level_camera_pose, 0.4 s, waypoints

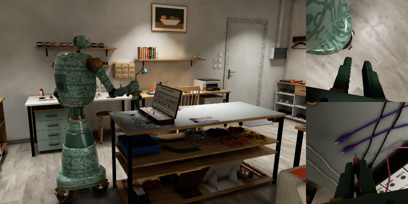R -125 478 2038, 15 99 -5, 24 1 97, 11. L -849 850 2471, -12 98 -15, -79 0 61, 20. Base. Camera 1404, 0 20 98, 100 -1 0
R469620760515599495524501597011 L288712868488598485421500561020 B500500500

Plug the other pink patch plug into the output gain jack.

R492617755543590505488500599000
